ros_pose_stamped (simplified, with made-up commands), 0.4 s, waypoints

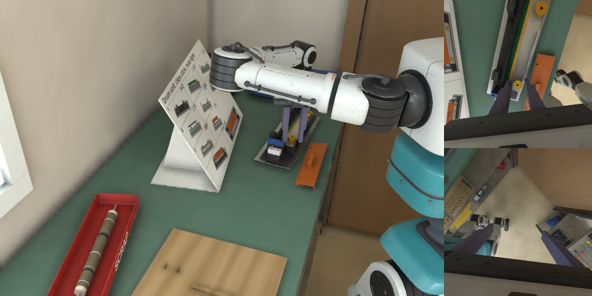R 290 -331 320, 0 0 -100, 0 -100 0, 128. L 414 232 65, 0 0 -100, -29 -96 0, 34. Base. Camera -620 752 782, 80 -24 -55, -28 -96 1
right_pose: {position: {x: 0.2901, y: -0.3311, z: 0.3203}, orientation: {x: -1.000, y: 0.001, z: 0.000, w: 0.000}}
right_gripper: {position: 0.1280}
left_pose: {position: {x: 0.4142, y: 0.2320, z: 0.0652}, orientation: {x: 0.989, y: -0.145, z: 0.002, w: 0.001}}
left_gripper: {position: 0.0342}
base: {forward: 0.0000, left: 0.0000, turn_left: 0.000}

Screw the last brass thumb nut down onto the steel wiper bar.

right_pose: {position: {x: 0.2904, y: -0.3313, z: 0.3208}, orientation: {x: -1.000, y: 0.001, z: 0.000, w: 0.000}}
left_pose: {position: {x: 0.4140, y: 0.2314, z: 0.0655}, orientation: {x: 0.957, y: 0.289, z: 0.001, w: -0.001}}
base: {forward: 0.0003, left: -0.0001, turn_left: 0.000}
